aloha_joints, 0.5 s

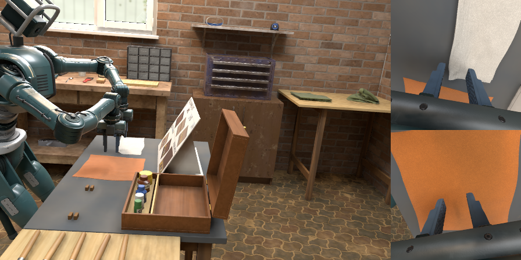R joints 62 33 -72 109 -111 99 164, 404 -105 880, 0 0 -100, 100 -5 0, 36. L joints 90 32 -105 104 -94 76 -23, 428 104 879, 0 0 -100, 99 -11 0, 36. Torso joints 395. Base. Camera 521 -1559 1404, 15 95 -28, 99 -14 7
[1.567, 0.550, -1.832, 1.816, -1.641, 1.319, -0.408, 0.33, 1.078, 0.573, -1.258, 1.911, -1.944, 1.727, 2.863, 0.33, 0.395, 0.000, 0.000, 0.000]

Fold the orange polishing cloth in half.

[1.554, 0.254, -1.803, 1.643, -1.608, 1.334, -0.334, 0.37, 1.025, 0.877, -1.185, 2.029, -1.890, 1.683, 2.778, 0.37, 0.396, 0.000, 0.000, 0.000]
